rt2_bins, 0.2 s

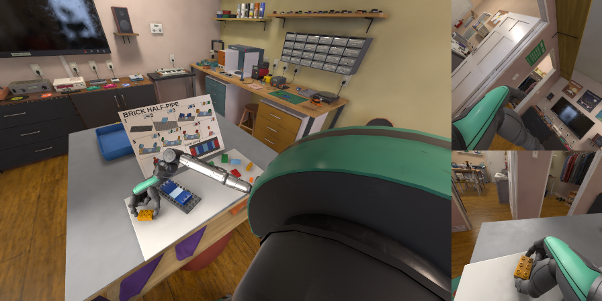R 469 -144 29, -35 37 -86, 73 68 -1, 31, tips 15 15 124, 15 79 125, 6 44 74, -10 40 65, -21 39 59. L 281 449 426, 84 -54 -2, -53 -82 -22, 96, tips 15 12 123, 21 -106 124, 4 -106 125, -13 -107 122, -28 -104 102. Base. Head -51 36. Camera 77 -68 554, 48 -63 -62, -78 -63 4

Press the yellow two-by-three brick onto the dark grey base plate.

0 128 128 128 128 128 128 189 128 135 127 128 121 127 128 128 128 128 128 128 128 128 128 128 128 128 128 128 128 0 128 128 128 128 128 128 128 128 128 128 128 128 128 128 128 128 128 128 128 128
